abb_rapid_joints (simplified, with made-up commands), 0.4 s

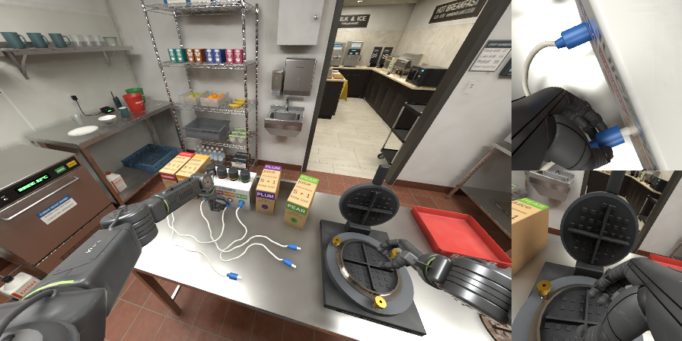R joints 60 83 -80 133 36 -51 96, 450 -262 203, 13 37 -92, 94 -34 0, 32, tips 13 17 104, 19 62 106, 5 62 105, -8 34 55, -17 33 50. L joints 58 37 -68 47 83 -61 112, 638 294 58, 33 -73 -59, 12 -59 80, 14, tips 12 -26 104, 19 -53 105, 5 -52 105, -9 -36 47, -19 -35 43. Torso joints 848. Base. Camera 138 21 682, 77 20 -60, 25 -97 0
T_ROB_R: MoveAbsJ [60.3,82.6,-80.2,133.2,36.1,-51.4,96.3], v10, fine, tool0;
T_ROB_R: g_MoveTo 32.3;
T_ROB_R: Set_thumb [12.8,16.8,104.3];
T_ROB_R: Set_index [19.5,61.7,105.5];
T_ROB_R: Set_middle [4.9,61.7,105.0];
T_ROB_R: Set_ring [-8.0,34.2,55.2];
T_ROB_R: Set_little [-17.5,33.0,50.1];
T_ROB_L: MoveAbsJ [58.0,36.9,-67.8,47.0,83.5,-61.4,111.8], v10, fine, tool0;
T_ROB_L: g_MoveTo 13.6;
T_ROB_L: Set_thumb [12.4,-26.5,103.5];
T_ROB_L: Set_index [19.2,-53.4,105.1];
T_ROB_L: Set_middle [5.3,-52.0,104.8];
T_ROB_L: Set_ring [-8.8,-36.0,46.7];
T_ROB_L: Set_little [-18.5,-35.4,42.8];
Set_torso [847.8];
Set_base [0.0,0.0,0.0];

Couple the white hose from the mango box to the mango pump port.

T_ROB_R: MoveAbsJ [60.3,82.3,-80.2,132.9,36.2,-51.4,96.2], v10, fine, tool0;
T_ROB_R: Set_thumb [12.1,16.1,103.9];
T_ROB_R: Set_ring [-8.1,34.4,55.3];
T_ROB_R: Set_little [-17.3,33.0,50.3];
T_ROB_L: MoveAbsJ [60.8,30.2,-66.8,33.7,84.6,-62.2,104.6], v150, fine, tool0;
T_ROB_L: g_MoveTo 0.0;
T_ROB_L: Set_thumb [17.3,-55.5,89.5];
T_ROB_L: Set_index [17.4,-34.0,97.0];
T_ROB_L: Set_middle [4.3,-39.9,98.7];
T_ROB_L: Set_ring [-8.8,-36.0,47.7];
T_ROB_L: Set_little [-18.2,-35.5,43.0];
Set_base [0.0,0.1,0.0];
